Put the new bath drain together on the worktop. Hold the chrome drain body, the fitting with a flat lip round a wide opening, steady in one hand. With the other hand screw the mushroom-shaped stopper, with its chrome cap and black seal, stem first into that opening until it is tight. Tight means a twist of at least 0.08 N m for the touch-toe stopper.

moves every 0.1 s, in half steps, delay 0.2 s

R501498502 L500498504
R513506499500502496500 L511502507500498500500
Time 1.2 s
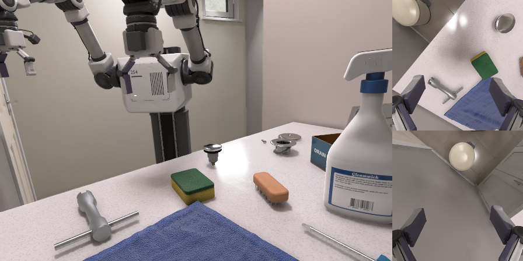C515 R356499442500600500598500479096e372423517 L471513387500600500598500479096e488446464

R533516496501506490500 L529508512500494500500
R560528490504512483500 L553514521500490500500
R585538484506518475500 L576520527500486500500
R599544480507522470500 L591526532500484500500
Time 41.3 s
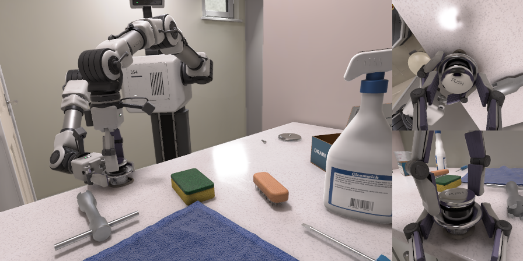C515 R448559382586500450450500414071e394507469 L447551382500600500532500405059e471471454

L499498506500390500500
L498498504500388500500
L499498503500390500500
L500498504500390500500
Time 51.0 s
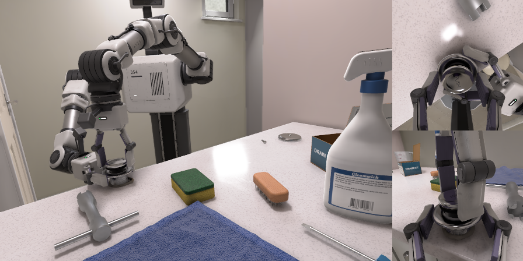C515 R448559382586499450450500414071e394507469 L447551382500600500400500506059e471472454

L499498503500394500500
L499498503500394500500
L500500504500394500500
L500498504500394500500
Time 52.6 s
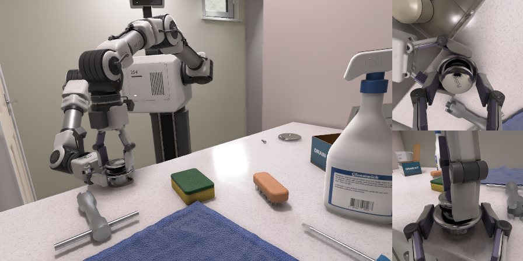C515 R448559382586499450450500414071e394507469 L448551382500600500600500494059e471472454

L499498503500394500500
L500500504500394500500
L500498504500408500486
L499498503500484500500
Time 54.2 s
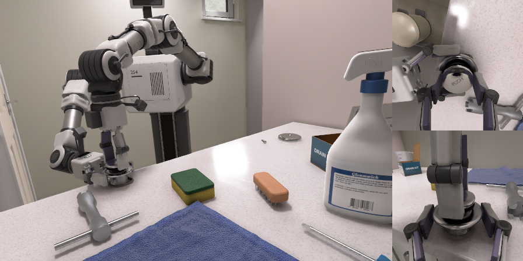C515 R448559382586500450450500414071e394507469 L447551382500600500569500428048e471472454

L500498504500604500500
L500498504500606500500
L500500504502606499500
L499500503502606499500
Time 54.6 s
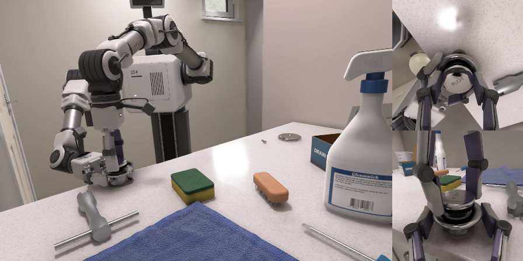C515 R448559382586499450450500414071e394507469 L447551382499600500488500401048e471471454

L499500503500606500500
L500500504500606500500
L500500504500606500500
L500500504499606498500
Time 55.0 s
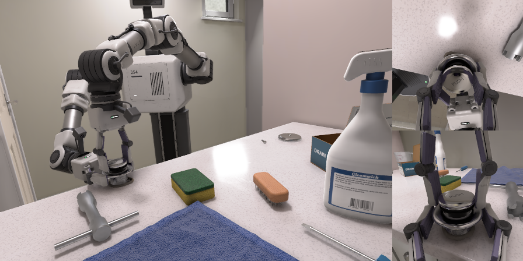C515 R448559382586499449449500414071e394507469 L447551382499600500421499439048e471472454

L500498504499602498500
L499498503500566500500
L499498503500528500500
hold
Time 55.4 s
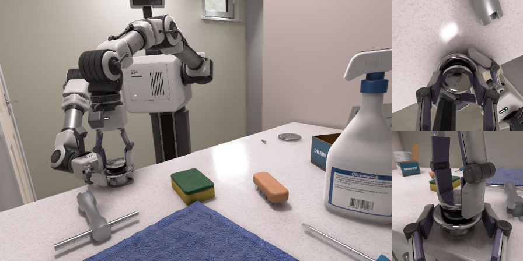C515 R448559382585499448448500415071e394507469 L447551382500600500400500505049e471472454

L500498504500502500500
L500498504500500500490
hold
R499500506500498500525 L499498503500498500500
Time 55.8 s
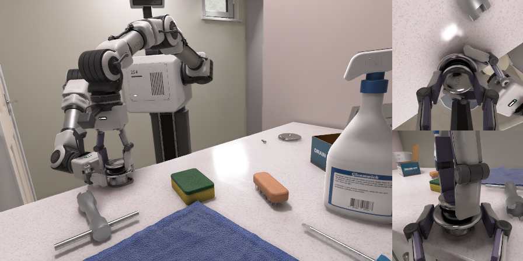C515 R448559382586499449449500414071e394507469 L447551382500600500401500511048e471472454

hold
hold
hold
L502496503
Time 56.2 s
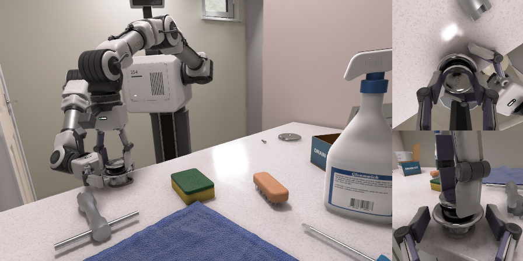C515 R447559382586499449449500414095e394507469 L447551382500600500400500510048e471472454

R489496509 L507484500
R477496517 L513468499
R467496523 L526452496
R461496525 L541442498500498500500
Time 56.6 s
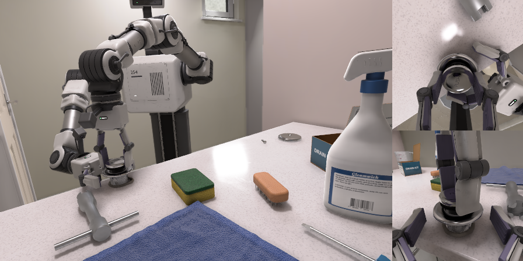C515 R447559382586499450450500414096e394506469 L448550382500600500400500510048e472471454

R466498521 L566452510500494500500
R476498518 L587468525500492500500
R489498512 L598484535500490500500
L598494539501490497500
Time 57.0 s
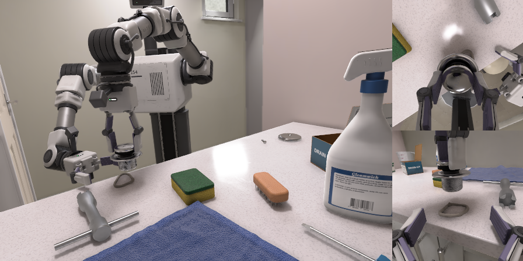C515 R439559386586499449449500414096e390501469 L457540381499600500400499508048e478464455

R499498503 L597498541501490497500
L596498539501490497500
L597496541502490499500
L598496539502490499500
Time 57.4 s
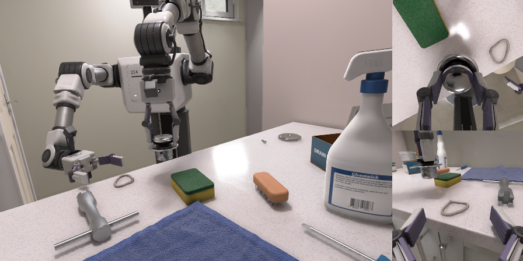C515 R438559388586499450450500414096e389501469 L481539389499600500400499499048e496449461

L598496539499490498500
L597498541499490498500
L597496541501490497500
L598496539501490497500
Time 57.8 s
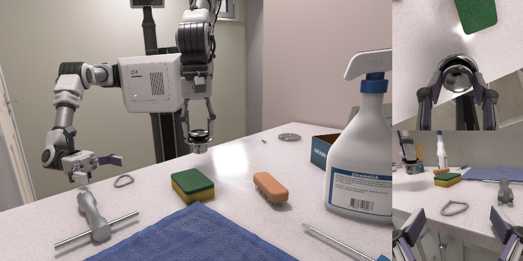C515 R438559388586499450450500414096e389501469 L503539397499600499400499492048e516443466

L598498539501490497500
L598498539501490497500
L598496539501490497500
L598496539501490497500
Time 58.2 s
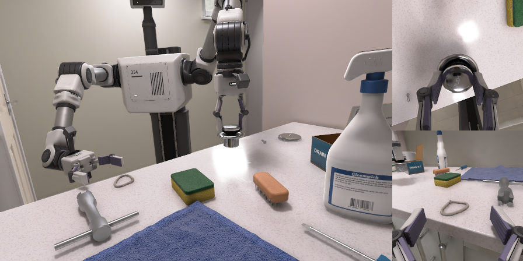C515 R438559388586499450450500414096e389501469 L524539405499600499401499485048e538443474

L598496539501490497500
L598500539501492497500
L588518534
L571538531
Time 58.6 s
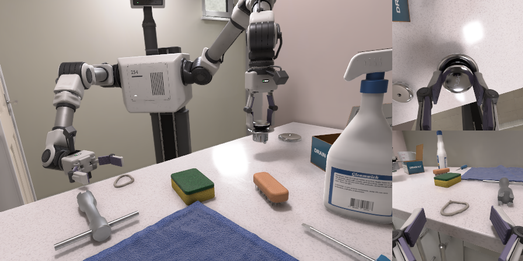C515 R438559388586499450450500414096e389501469 L545539412499600499402499478048e560450485

L543544520
L518540510501498497500
L503530505
L499520503
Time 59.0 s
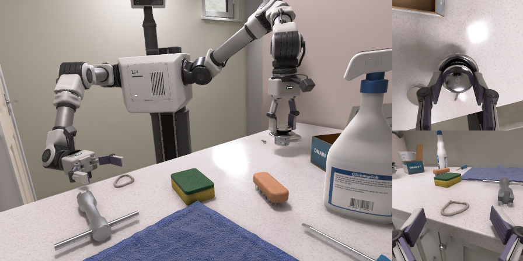C515 R438559388586500450450500414096e389501469 L558547417499600500403499477048e569459488

L499508503500500500500
L500500504
hold
hold
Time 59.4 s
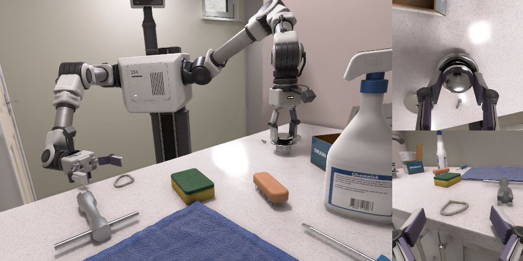C515 R438559388586499450450500414096e389501468 L558551417500600500403500477048e569460487

L502484503
L511472502
L536472501
L563484498
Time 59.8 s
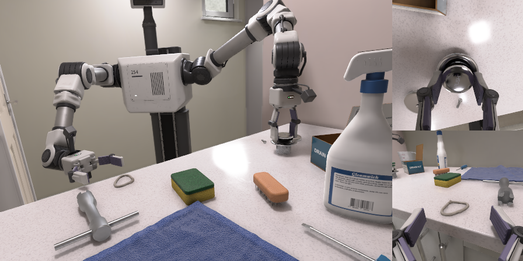C515 R438559388586499450450500414096e389501468 L559551417500600500403500477048e570460487

L575492495
L575498495
L556506498
L532514501
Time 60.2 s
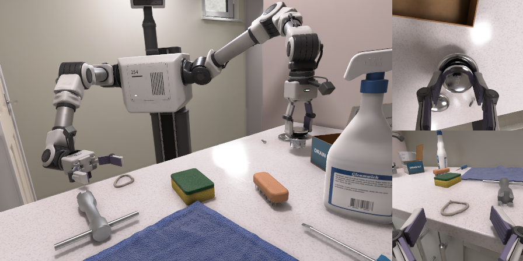C515 R438559388586499450450500414096e389501469 L571547416499600500403499477048e574463490

L514516503
L504512502
L499506503
hold
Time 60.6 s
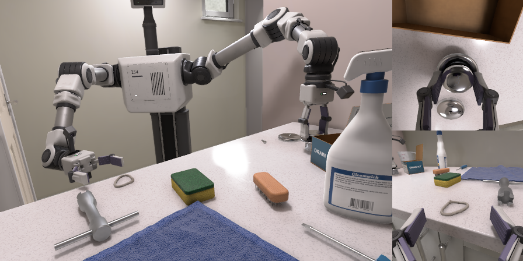C515 R438559388586499450450500414096e389501468 L579551415499600500403499477048e576468489

hold
hold
L498500504500500500520
hold
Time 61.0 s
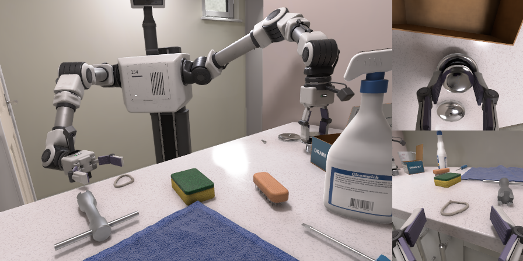C515 R438559388586499450450500414096e389501468 L579551415500600500403500477048e575468489

hold
hold
L499486506
L499466506
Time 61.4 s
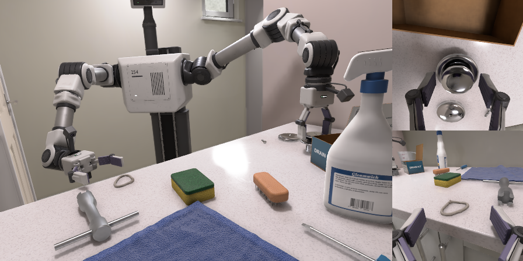C515 R438559388586499450450500414096e389501468 L579552415500600500403500477068e575468489

L487448501
L464438495
L433450488
L407476481
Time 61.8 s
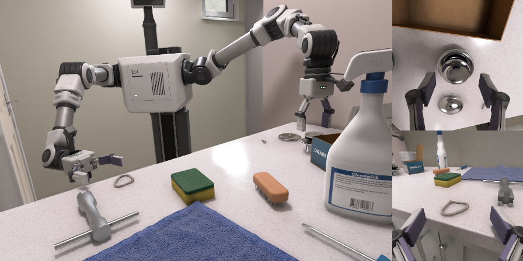C515 R438559388586499450450500414096e389501468 L578544414500600500403500477068e575465490

L395496476500500500460
L393504478500500500460
L393504478499500503460
L392502479499500503478
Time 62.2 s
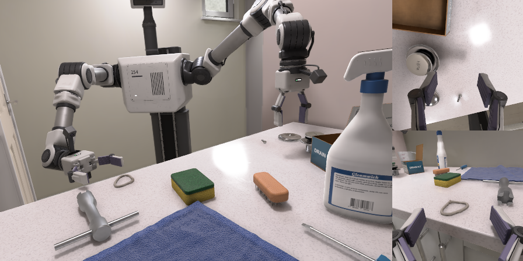C515 R438559387586499450450500414096e389501468 L555540409501600500403501477043e559453482

L391502477
L391502477499502503500
L393502478499504503500
L392502476499506503500
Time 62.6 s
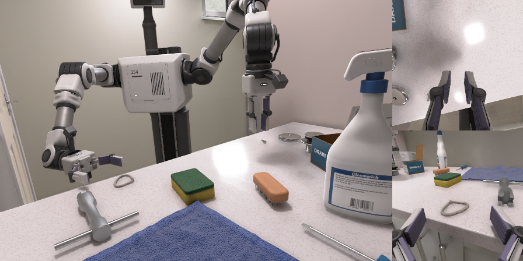C515 R438559388586499450450500414096e389501468 L532541404501600501403501477022e539446472

L391504477498508504500
L391504477497508502500
L391502477498508501500
L391502474499508503500
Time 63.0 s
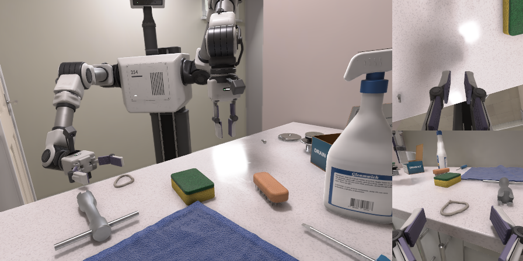C515 R438559388586499450450500414096e389501469 L512542399501600501402501482022e523445467

L391502474499510503500
L392502476499510503500
L393502478499508503500
L392504476499508503500
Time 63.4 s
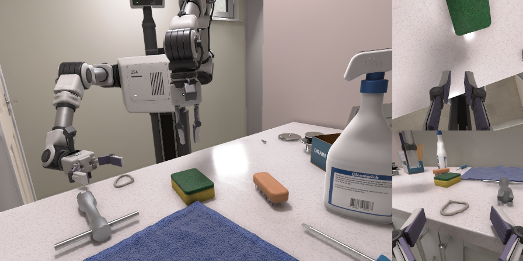C515 R438559388586499450450500414096e389501469 L486543393501600501401501489022e497448461

L390504475498508504500
L392502476499508503500
L395508476498508501500
L401516478498508501500
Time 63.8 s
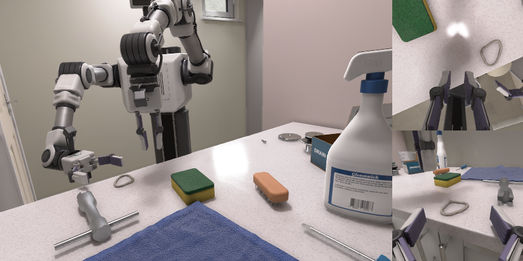C515 R438559388586499450450500414096e389501469 L463543388501600501400501495022e480457458

L421524484499508503500
L454532491
L482528497
L496512500498502501500
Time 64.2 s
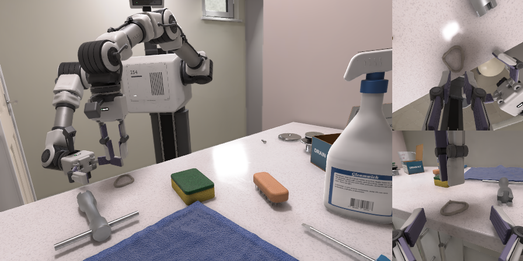C515 R438559388586499450450500414096e389501469 L447548384501600501400501500022e471467456

hold
L499496503498500501500
hold
hold
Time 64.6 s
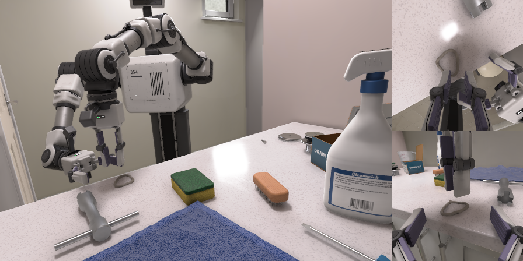C515 R438559388586499450450500414096e389501469 L445550384500600500400500500022e470471455

hold
hold
L503498505
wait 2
L499500503
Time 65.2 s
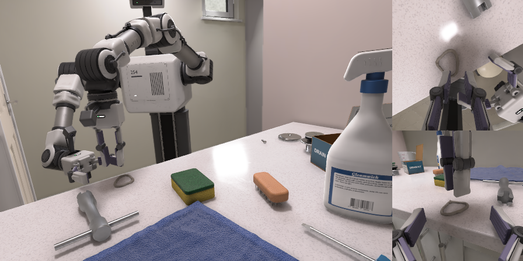C515 R438559388586499450450500414096e389501469 L446550384500600500400500500022e470470455

hold
L500502504
L500516504
L499532503
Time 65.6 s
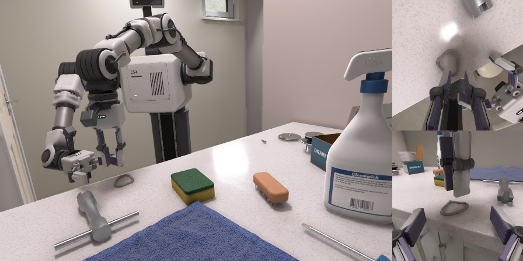C515 R438559388586499450450500414096e389501469 L445551383500600500400500500022e470470455

L499540503
L499540503
L499530503
L500520504
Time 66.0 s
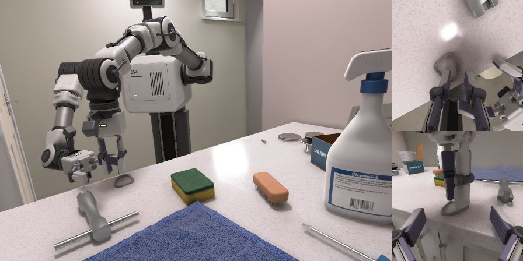C515 R438559388586499450450500414096e389501469 L445557383500600500400500500022e470474454

L500508504
hold
hold
L499500503500500500490
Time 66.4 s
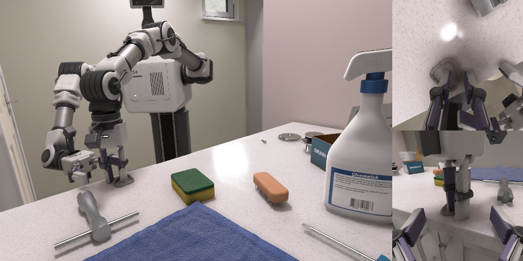C515 R438559388586499450450500414096e389501469 L445562383500600500400500500022e469476453

L499500503500500500490
L500500504500500500490
L500498504500500500488
hold
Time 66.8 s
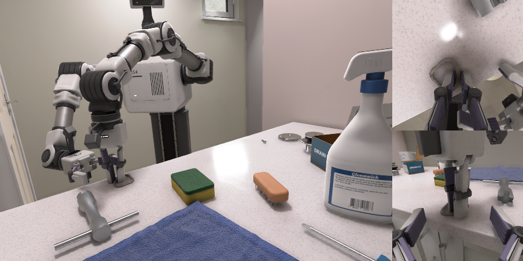C515 R438559388586499450450500414096e389501469 L445562383500600500400500500011e469477453

L501498502
hold
hold
hold
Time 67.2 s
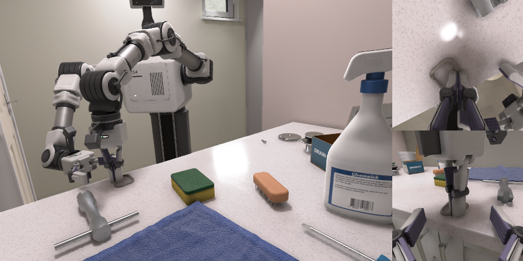C515 R438559388586499450450500414096e389501469 L445562383500600500400500500000e469477453

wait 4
L500484504
L500468504
L502454503
L506444506
L519436507
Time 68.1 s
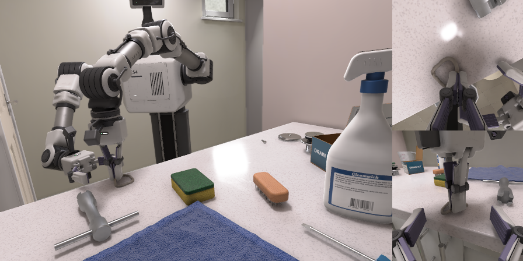C515 R438559388586499450450500414096e389501469 L446558383500600500400500500000e470473454

L530438510
L529448508
L521466508
L512484504
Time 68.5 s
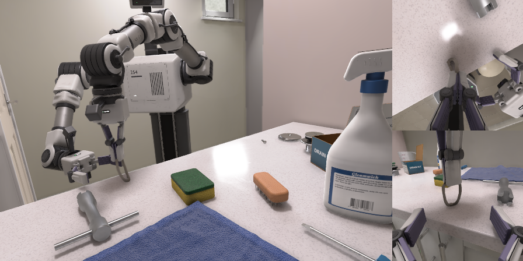C515 R438559388586499450450500414096e389501469 L449546384500600500400500500000e472466456

hold
L499498503
hold
hold
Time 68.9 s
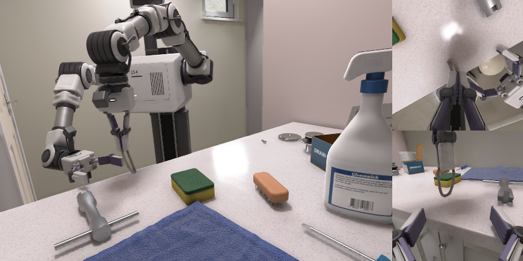C515 R438559388586499450450500414096e389501469 L452542384500600500400500500000e474463457

hold
L499498506
hold
hold
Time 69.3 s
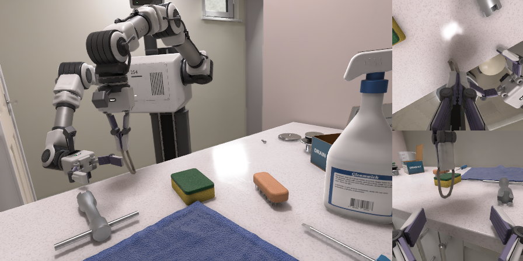C515 R438559388586499450450500414096e389501469 L452542385500600500400500500000e474463457

hold
hold
L499498503
hold
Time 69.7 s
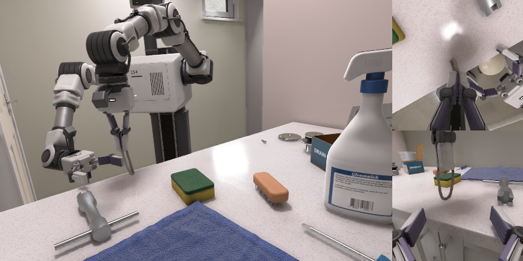C515 R438559388586499450450500414096e389501469 L452542385500600500400500500000e474463457

hold
hold
hold
hold
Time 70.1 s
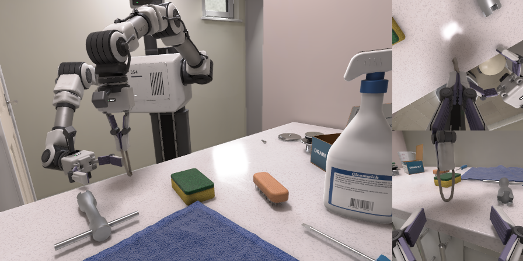C515 R438559388586499450450500414096e389501469 L452542385500600500400500500000e474463457

hold
hold
hold
hold
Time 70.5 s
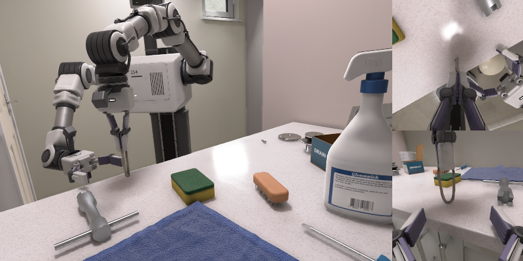C515 R438559388586499450450500414096e389501469 L452542385500600500400500500000e474463457

hold
hold
hold
hold
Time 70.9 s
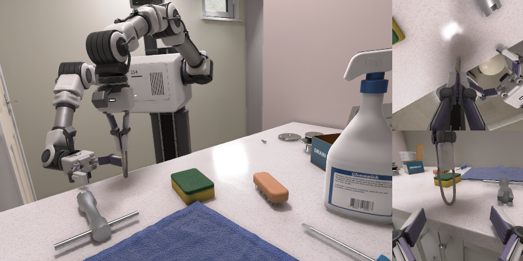C515 R438559388586499450450500414096e389501469 L452542385500600500400500500000e474463457

hold
hold
hold
hold
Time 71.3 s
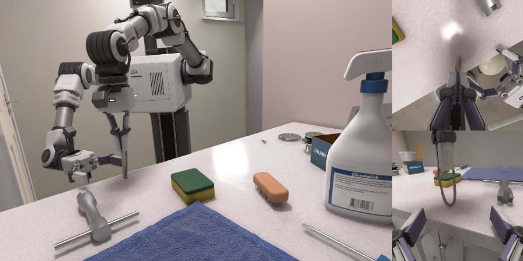C515 R438559388586499450450500414096e389501469 L452542385500600500400500500000e474463457

hold
hold
hold
hold
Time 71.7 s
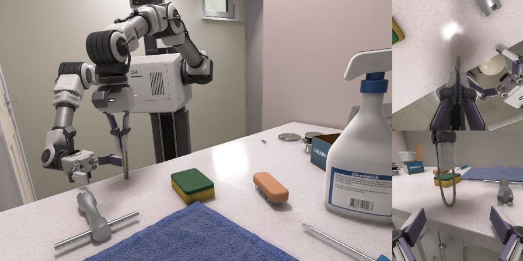C515 R438559388586499450450500414096e389501469 L452542385500600500400500500000e474463457

hold
hold
hold
hold
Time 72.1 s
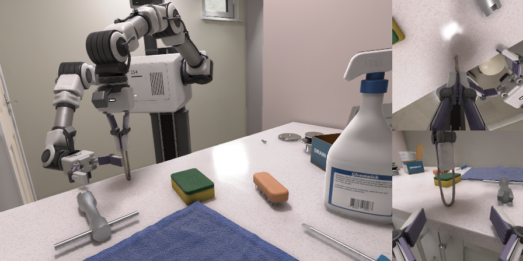C515 R438559388586499450450500414096e389501469 L452542385500600500400500500000e474463457

hold
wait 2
L518498510
L541496517
L569494523
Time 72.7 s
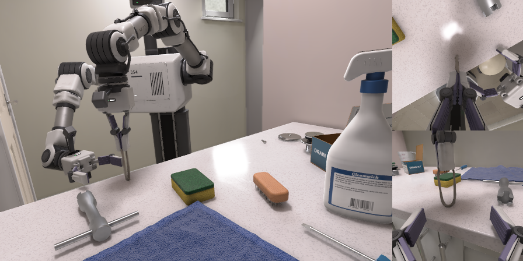C515 R438559388586499450450500414096e389501469 L453542385500600500400500500000e475462458

L588496527
L599496530
L602496530
L603496532
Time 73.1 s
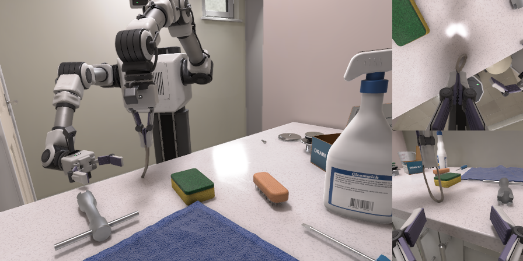C515 R438559388586499450450500414096e389501469 L471542390499600500400499500000e486452460

L603496532
L603494532
L603494532
L603494532
